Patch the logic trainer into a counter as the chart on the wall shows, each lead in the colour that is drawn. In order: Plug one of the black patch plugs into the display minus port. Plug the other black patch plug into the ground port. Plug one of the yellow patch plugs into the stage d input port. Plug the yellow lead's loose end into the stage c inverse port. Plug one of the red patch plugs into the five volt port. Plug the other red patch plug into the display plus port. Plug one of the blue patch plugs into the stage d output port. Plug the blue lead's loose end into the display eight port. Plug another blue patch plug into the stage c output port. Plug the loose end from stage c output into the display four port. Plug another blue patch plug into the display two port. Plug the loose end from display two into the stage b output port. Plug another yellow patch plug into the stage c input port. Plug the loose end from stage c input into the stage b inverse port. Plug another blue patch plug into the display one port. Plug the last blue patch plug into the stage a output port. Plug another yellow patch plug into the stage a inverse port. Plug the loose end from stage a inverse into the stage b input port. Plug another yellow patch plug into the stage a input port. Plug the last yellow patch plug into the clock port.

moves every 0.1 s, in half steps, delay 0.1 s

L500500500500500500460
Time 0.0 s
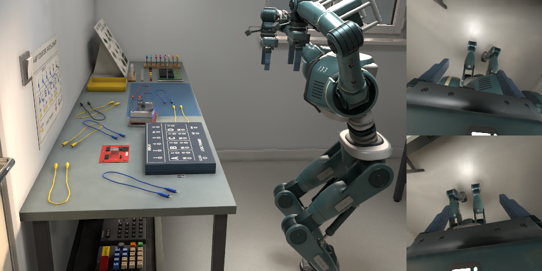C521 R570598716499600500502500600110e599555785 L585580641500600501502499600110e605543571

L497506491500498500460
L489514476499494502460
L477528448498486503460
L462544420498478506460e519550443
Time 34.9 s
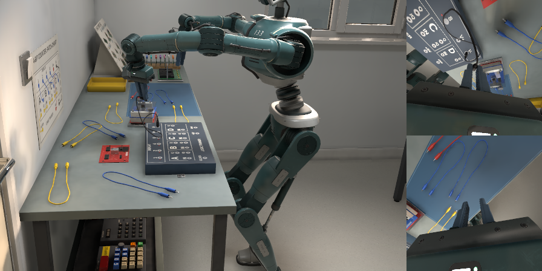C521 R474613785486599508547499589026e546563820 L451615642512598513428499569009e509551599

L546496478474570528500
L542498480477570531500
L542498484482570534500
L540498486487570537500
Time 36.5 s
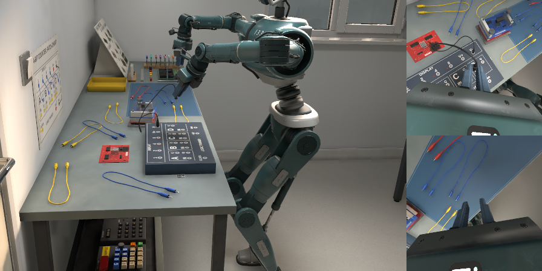C521 R474613785486599508547499588026e546563820 L478610637453580537562500579009e552552559

hold
hold
hold
hold
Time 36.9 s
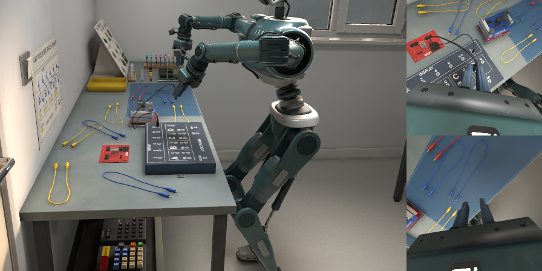C521 R474613785486599508547499589026e546563820 L478610636453580537562500579009e552552559

hold
hold
B500498503
B499494508
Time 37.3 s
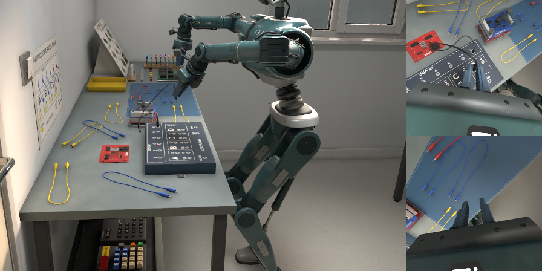C521 R474613785486599508546499589026e545563820 L478610636453580537561500579009e552552560

L500500500 B499488514
B498483519
B498479524
B498475529
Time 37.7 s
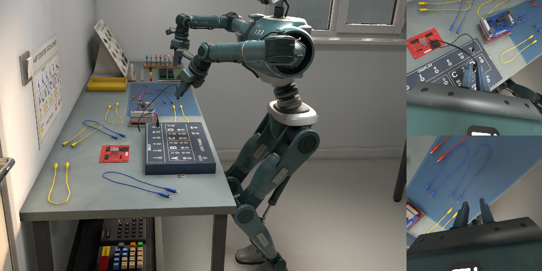C521 R469613786485599507542499591026e539563825 L481610637451580534557500582009e559552565

B498471534
B497468538
B497466540
B497464543
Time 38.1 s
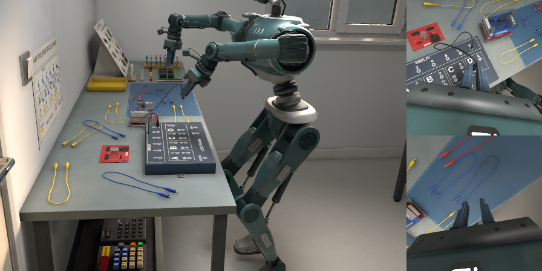C521 R458613786485599506530499595026e524563832 L487610640447580528547500588009e571552576

B497462545
B497461546
L500500500 B497461546
B497461546
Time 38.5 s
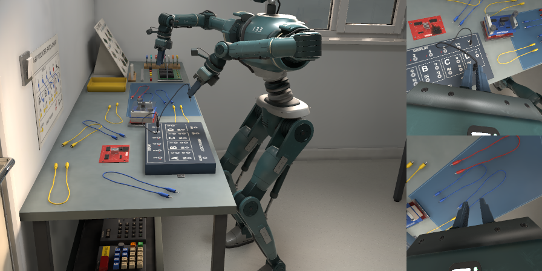C521 R446613785484599504519499598026e504563839 L493610643444580522536500593009e585552591

B497462545
B497463544
B498466541
B498469537
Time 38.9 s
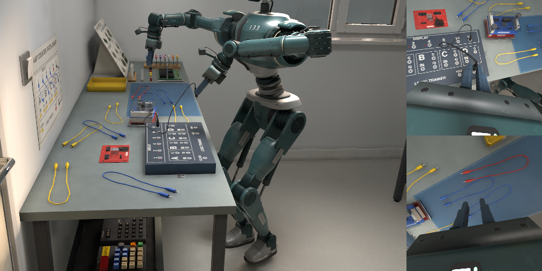C521 R434613782484599502506499600026e485563843 L498610648442580514524500597009e597552607

B498472533
B497475529
B498479525
B498484519
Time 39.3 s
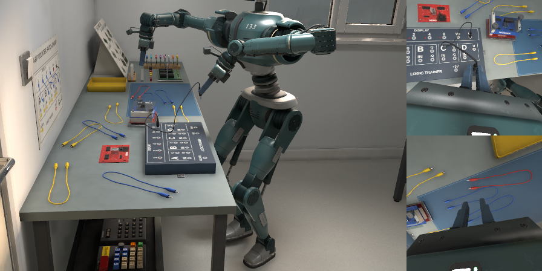C521 R426613779484599500498499600026e471563845 L502610651441580509515500599009e603552620

B499489514
B499494508
hold
hold
